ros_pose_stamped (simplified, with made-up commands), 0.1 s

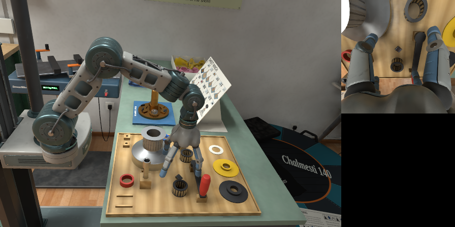R 540 -138 936, 0 0 -100, 70 -72 0, 137, tips 0 -79 162, 99 0 156, 0 77 162, -102 0 154. Base. Camera 374 -851 1550, 13 86 -50, 99 -9 10
pose: {position: {x: 0.5400, y: -0.1383, z: 0.9364}, orientation: {x: -0.926, y: -0.377, z: 0.001, w: 0.001}}
gripper: {position: 0.1366}
thumb: {thumb_x: 0.0000, thumb_y: -0.0787, thumb_z: 0.1624}
index: {index_x: 0.0991, index_y: 0.0000, index_z: 0.1557}
middle: {middle_x: 0.0000, middle_y: 0.0769, middle_z: 0.1624}
ring: {ring_x: -0.1024, ring_y: 0.0000, ring_z: 0.1535}
base: {forward: 0.0000, left: 0.0000, turn_left: 0.000}

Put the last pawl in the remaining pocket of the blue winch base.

pose: {position: {x: 0.5401, y: -0.1383, z: 0.9362}, orientation: {x: -0.926, y: -0.377, z: 0.001, w: 0.001}}
gripper: {position: 0.1604}
thumb: {thumb_x: 0.0000, thumb_y: -0.0937, thumb_z: 0.1574}
index: {index_x: 0.1219, index_y: 0.0000, index_z: 0.1406}
middle: {middle_x: 0.0000, middle_y: 0.0929, middle_z: 0.1574}
ring: {ring_x: -0.1164, ring_y: 0.0000, ring_z: 0.1445}
base: {forward: 0.0002, left: 0.0000, turn_left: 0.000}
